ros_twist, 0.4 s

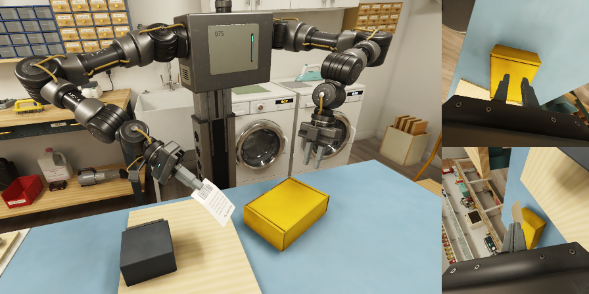R 502 -321 953, 66 54 -53, -43 -31 -85, 0. L 523 51 919, 10 -26 -96, 97 23 4, 25. Base. Camera 963 -462 1304, -81 37 -45, 44 90 -5

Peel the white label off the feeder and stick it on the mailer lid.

right_twist: {linear: {x: 0.042, y: 0.124, z: -0.007}, angular: {x: 0.04, y: -0.03, z: 0.72}}
right_gripper: {position: 0.000}
left_twist: {linear: {x: 0.000, y: 0.000, z: 0.000}, angular: {x: 0.00, y: 0.00, z: 0.00}}
left_gripper: {position: 0.025}
cmd_vel: {linear: {x: 0.000, y: 0.000}, angular: {z: 0.000}}
